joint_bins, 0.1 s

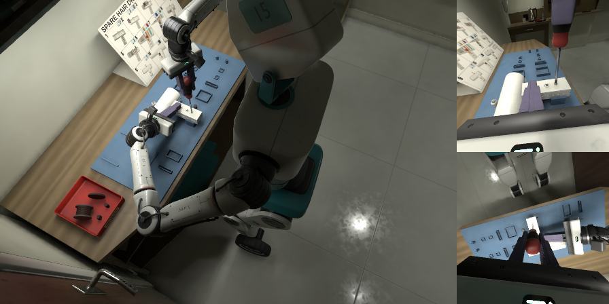R joints 118 26 -99 106 -65 87 -74, 389 -70 224, 0 1 -100, 48 88 1, 29. L joints 57 33 -71 91 -65 48 -63, 453 -67 85, -7 -89 -45, -100 8 0, 0. Torso joints 330. Base. Camera 3 500 1091, 16 -41 -90, -93 -37 0

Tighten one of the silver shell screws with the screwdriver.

133 127 123 128 132 124 167 0 128 128 128 128 128 128 128 1 128 128 128 128
